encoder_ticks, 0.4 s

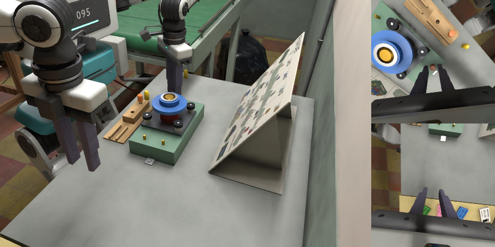R joints 133 51 -124 93 -65 91 114, 469 -321 188, 0 0 -100, 99 17 0, 35. L joints 107 35 -100 117 -78 84 -37, 377 114 87, 0 0 -100, -89 45 0, 28. Torso joints 328. Base. Camera 836 -555 577, -42 68 -61, 84 54 2
3558,2631,639,3102,1311,3079,3346,35,3260,2451,911,3379,1159,2999,1624,28,328,0,0,2048

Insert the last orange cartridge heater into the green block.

3558,2631,639,3102,1311,3079,3346,35,3320,2415,952,3446,1233,3011,1727,28,328,0,0,2048
